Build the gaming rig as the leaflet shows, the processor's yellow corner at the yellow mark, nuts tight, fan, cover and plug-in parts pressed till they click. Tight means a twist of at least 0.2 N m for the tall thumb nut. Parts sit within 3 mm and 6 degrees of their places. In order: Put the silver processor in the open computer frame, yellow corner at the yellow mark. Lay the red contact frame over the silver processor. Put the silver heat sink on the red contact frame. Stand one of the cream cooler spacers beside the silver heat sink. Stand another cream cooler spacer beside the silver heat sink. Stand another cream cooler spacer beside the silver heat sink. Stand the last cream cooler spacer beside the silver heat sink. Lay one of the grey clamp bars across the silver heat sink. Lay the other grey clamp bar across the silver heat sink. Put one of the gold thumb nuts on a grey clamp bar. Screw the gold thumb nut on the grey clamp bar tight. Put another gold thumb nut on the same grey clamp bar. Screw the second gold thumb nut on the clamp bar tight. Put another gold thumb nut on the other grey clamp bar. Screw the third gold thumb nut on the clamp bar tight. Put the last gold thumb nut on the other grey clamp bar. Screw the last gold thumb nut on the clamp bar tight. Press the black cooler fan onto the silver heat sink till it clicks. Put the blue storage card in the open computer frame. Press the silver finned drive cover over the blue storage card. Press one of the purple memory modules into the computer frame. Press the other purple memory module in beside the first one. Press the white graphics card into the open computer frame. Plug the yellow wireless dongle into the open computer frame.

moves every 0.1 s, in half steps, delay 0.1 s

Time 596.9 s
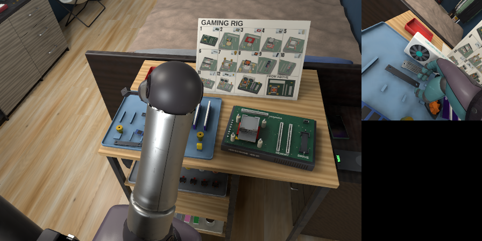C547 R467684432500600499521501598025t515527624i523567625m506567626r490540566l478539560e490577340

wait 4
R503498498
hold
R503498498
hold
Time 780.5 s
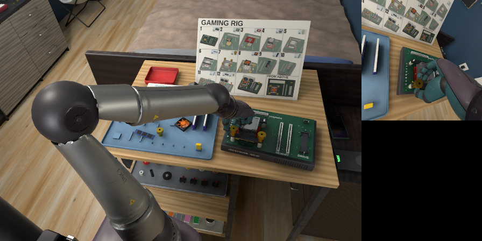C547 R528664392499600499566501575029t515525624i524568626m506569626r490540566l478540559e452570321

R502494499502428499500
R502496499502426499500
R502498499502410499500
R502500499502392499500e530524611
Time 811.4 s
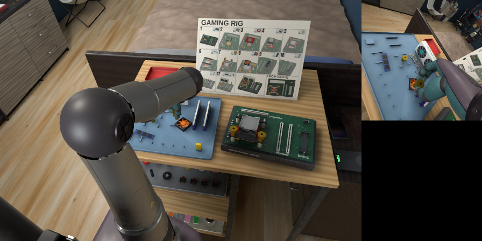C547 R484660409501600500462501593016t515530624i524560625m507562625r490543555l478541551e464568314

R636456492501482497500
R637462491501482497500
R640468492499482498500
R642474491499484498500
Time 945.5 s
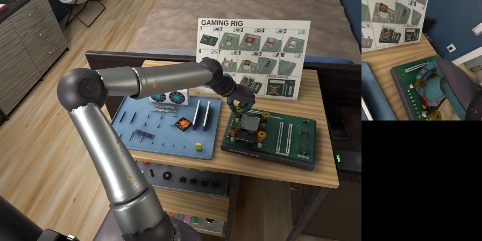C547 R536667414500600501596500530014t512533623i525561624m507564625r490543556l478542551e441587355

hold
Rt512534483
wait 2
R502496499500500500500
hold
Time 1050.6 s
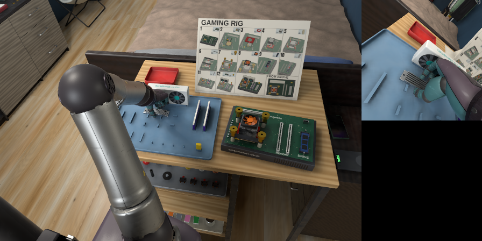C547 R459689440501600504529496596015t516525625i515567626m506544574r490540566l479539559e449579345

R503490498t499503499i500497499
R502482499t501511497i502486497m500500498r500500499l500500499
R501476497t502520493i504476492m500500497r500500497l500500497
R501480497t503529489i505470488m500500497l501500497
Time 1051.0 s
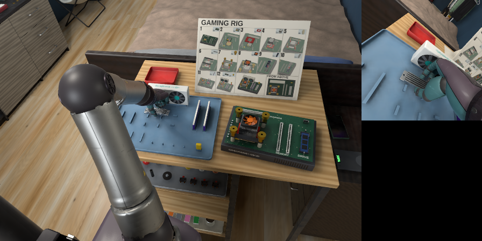C547 R459688440501600504529496596012t515528625i515567626m506544574r490540566l479539559e449579345

Rm500500497r500500497
Ri504472489m500500497r500500497l501501498
Rm500500497l501501498
Rt504528489m500500497r500500497l500500498
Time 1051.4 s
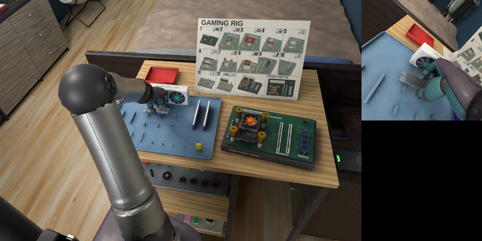C547 R459686440501600504529496596011t515529624i515566625m506544570r490540562l479539556e450578343

Rm500500497r500500497l500500498
hold
Rm500500497r500501497l500501498
R499498498
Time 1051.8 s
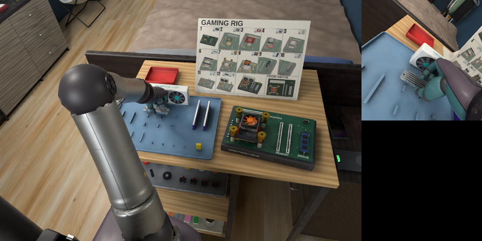C547 R459686440501600504529496596011t516529624i515566625m506544566r490540558l479540553e450578343

hold
Rt502528489m500501498r499501499l500501499
hold
hold
R505478497500502500500r500502499
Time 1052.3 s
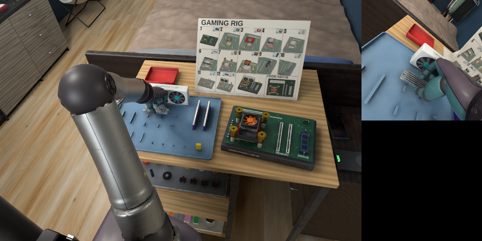C547 R459686440501600504529496596011t516529624i515566625m506545563r490542557l478541551e450578343

R514456492500504500500
R536428483501512502500
R561414472501522502500
R588414460500532500500
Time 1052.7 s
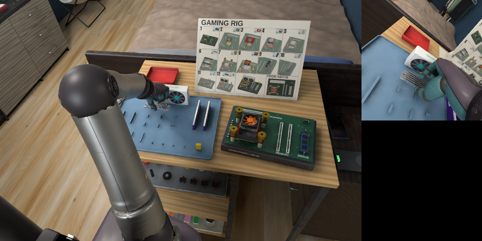C547 R462678439501600504533496594011t516529624i515566625m506545563r490543556l478541551e452576340

R606422454500538500500
R618436447500542500500
R624448446500544500500
R627458444500546500500
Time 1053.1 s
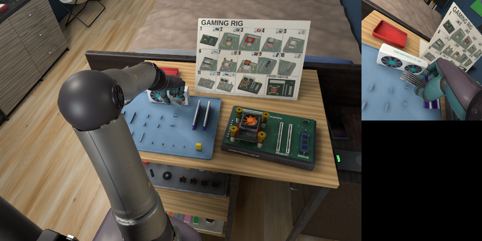C547 R479666431502600504553496585011t516529624i515566625m506545563r490543556l478541551e458571329

R627464444500546500500
R629470443500548500500
R631474441500548500500
R632480440500548500500
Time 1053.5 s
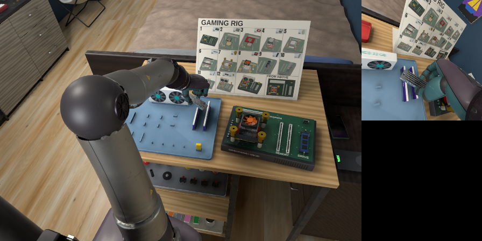C547 R500660422502600504574496568011t516529624i515566625m506545563r490543556l478541551e461569323

R633484442500548500500
R633488442500548500500
R633492442500548500500
R632496440500548500500
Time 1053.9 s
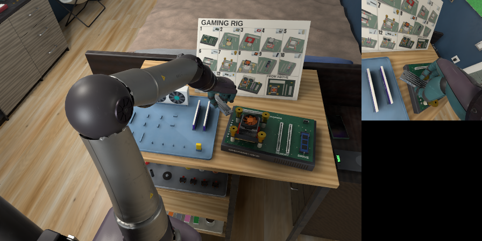C547 R523658413503600503589496545011t516529624i515566625m506545563r490543556l478541551e463569323

R632498440502548499500
R632502440501548497500
R631506441501548497500
R631512441500548500500
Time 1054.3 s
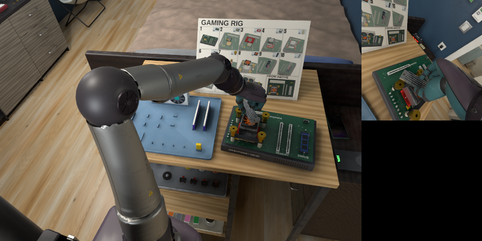C547 R545658403504600502598496518011t516529624i515566625m506545563r490543556l478541551e464571330

R632516443500548500500
R631522441502546499500
R629530443501546497500
R621544445501544497500
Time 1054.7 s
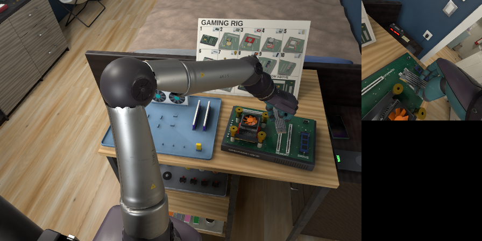C547 R567661394504600502599496491011t516529624i515566625m506545563r490543556l478541551e470575343

R608556451500540500500
R579562464500528500500
R551556476502518499500
R523538488
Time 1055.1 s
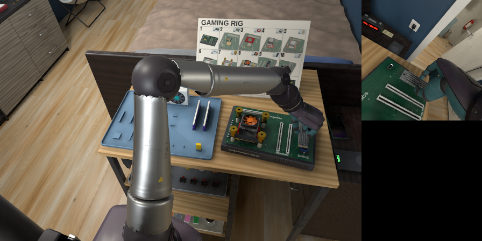C547 R584670386504600500595496470011t516529624i515566625m506545563r490543556l478541551e480584356

hold
hold
hold
hold
hold
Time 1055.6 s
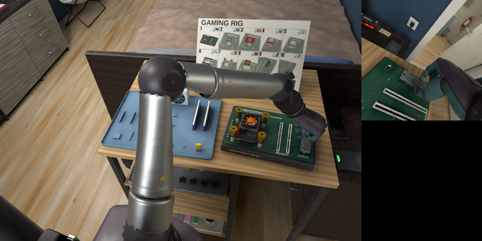C547 R586674385505600501594496467011t516529624i515566625m506545563r490543556l478541551e482586359

R498502497501500497500
R498504497502500496500
R498506497
R499506498
R499506498
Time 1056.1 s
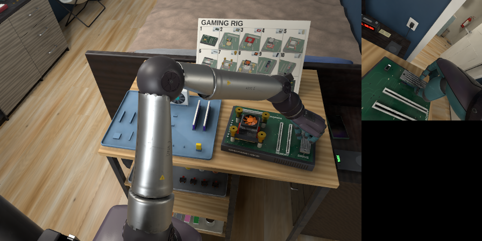C547 R586675385507600502594494467011t516529624i515566625m506545563r490543556l478541551e482587359

R499506498
R499506498
R499506498
hold
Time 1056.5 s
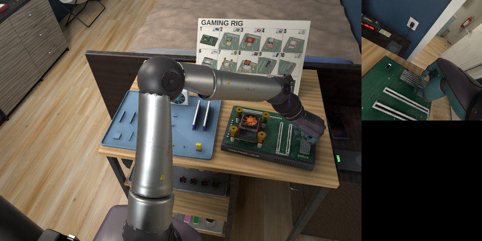C547 R586676385507600502594494467011t516529624i515566625m506545563r490543556l478541551e482587360

hold
hold
Rt504538482i508461480
Rt505543478i509457476
R499506498t505544477i510456475
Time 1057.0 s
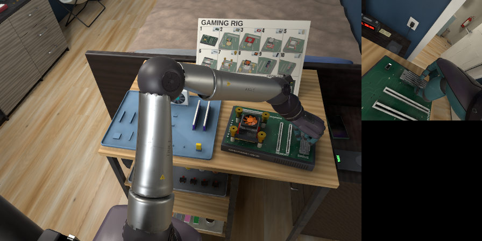C547 R586676385507600502594494467011t516530624i515566625m506545563r490543556l478541551e482587360

R499512498
R499516498i510455474
R501522497
R501526497
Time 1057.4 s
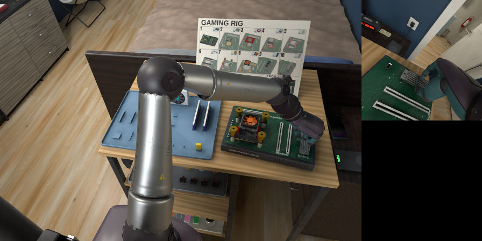C547 R586677385507600502594494467010t516531624i515567625m506545563r490543556l478541551e482587360

R501530497
Rt505543476i510455475
hold
hold
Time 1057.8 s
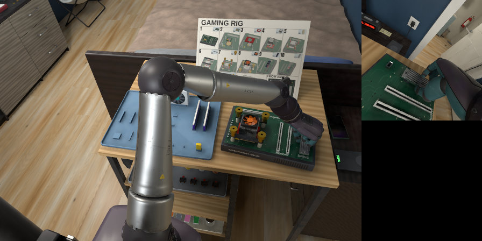C547 R586679385507600502594494467010t516531624i515567625m506545563r490543556l478541551e482588361

R502516496
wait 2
R502510496
R502504496
R502498496
R502492496
